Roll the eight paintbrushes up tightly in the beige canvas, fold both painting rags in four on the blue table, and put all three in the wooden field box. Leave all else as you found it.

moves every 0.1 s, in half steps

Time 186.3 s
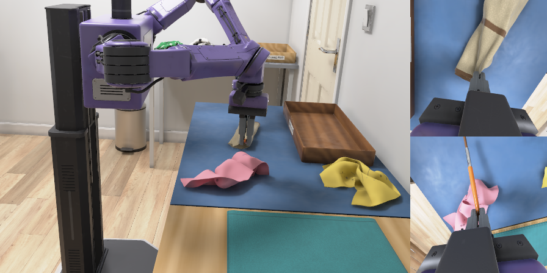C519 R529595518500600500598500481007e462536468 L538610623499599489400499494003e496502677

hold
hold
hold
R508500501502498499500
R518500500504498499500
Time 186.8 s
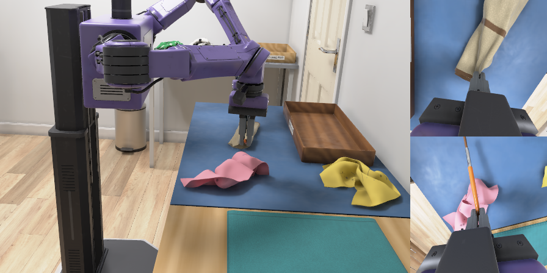C519 R529595517500600500598500481007e462536467 L538610623499599489400499494003e496502677

R534502497509496498500
R549504495511494498500
R560508490513492497500
R566512488514492498500
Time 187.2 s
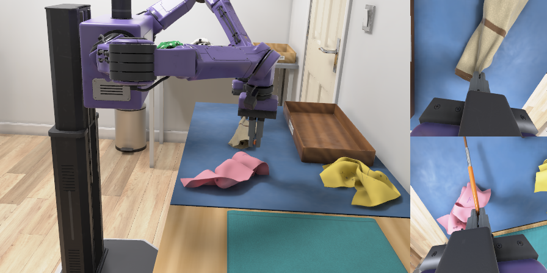C519 R536596517500600505599500484007e465535469 L538610623499599489400499494003e496502677

R568518483514492498500
R566522482516492497500e536506514
R564528482516492497500
R562532480514492495500
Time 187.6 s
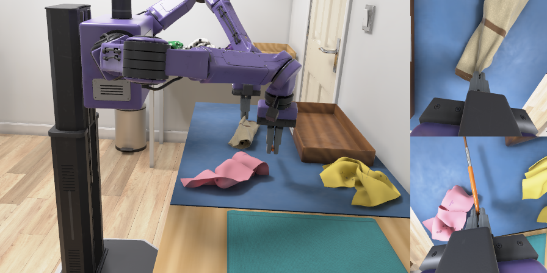C519 R547599514500599514599501489007e471535471 L538610623499599489400499494003e496502677

R557536480514492495500
R554540480516492497500
R547548481516494497500
R541554483513494497500
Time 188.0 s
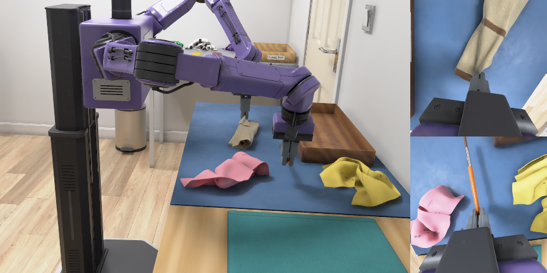C519 R556605511501598522600501494007e477537474 L538610623499599489400499494003e496502677

R532560485509496498500
R523558490
R513548494
R506534498
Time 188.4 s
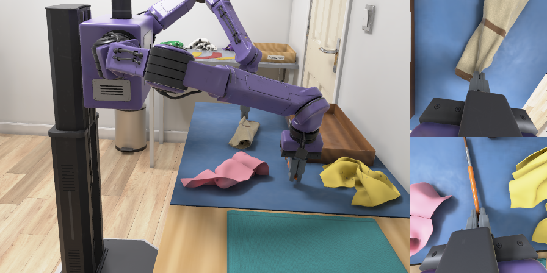C519 R562615509501596527600501496007e482540477 L538610623499599489400499494003e496502677

R502520499
hold
hold
hold
